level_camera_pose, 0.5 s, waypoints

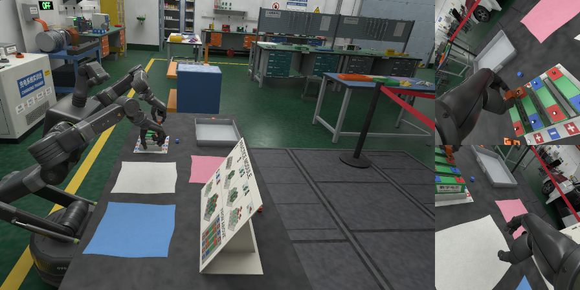R -242 549 1093, 0 100 0, 78 0 62, 49, tips 14 15 124, 24 79 125, 6 79 125, -10 40 66, -22 39 60. L -283 588 1468, -6 100 8, -99 -5 -14, 6, tips 16 -32 124, 15 -62 125, 7 -45 63, -10 -43 56, -22 -42 51. Base. Camera 1513, 3 44 90, 100 -8 0
R439637523500600500578500562049t500500500i500500500m500500500r500500500l500500500 L429647617494600508401495486006t500500500i500500500m500500500r500500500l500500500 B500500500

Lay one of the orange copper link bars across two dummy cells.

L429649617493599509401495486000t501489496i502511496r500501500
